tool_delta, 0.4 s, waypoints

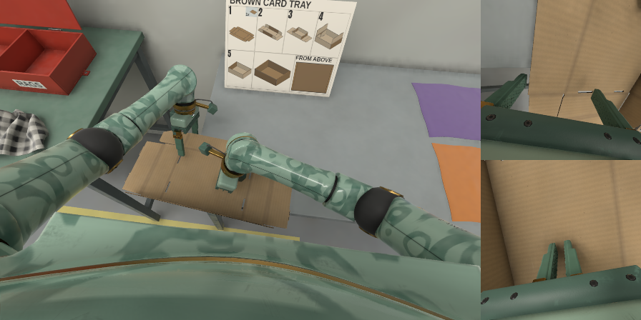R -61 603 235, -33 94 5, 19 2 98, 13. L -178 603 378, -8 93 -36, -21 -37 -91, 108. Base. Head 7 63. Camera 1400, 0 89 45, 100 0 0

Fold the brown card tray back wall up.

R496499510501499501499 L499509500500500500500 B500500500 E498500
